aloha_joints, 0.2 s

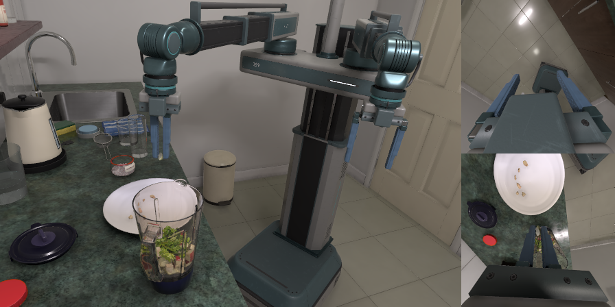R joints -14 172 213 0 -87 -26, 824 20 1145, 4 1 -100, -64 77 -2, 12. L joints 25 31 64 0 -90 -1, 501 378 1145, 0 0 -100, 41 -91 0, 80. Torso joints 894. Camera 1231 541 1471, -70 -55 -44, -64 77 6
[0.433, 0.031, 0.064, 0.004, -1.570, -0.011, 1.00, -0.242, 0.172, 0.213, -0.003, -1.527, -0.452, 0.14, 0.894]

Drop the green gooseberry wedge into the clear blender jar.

[0.433, 0.031, 0.064, 0.004, -1.570, -0.011, 1.00, -0.285, 0.186, 0.227, -0.003, -1.503, -0.454, 0.12, 0.894]
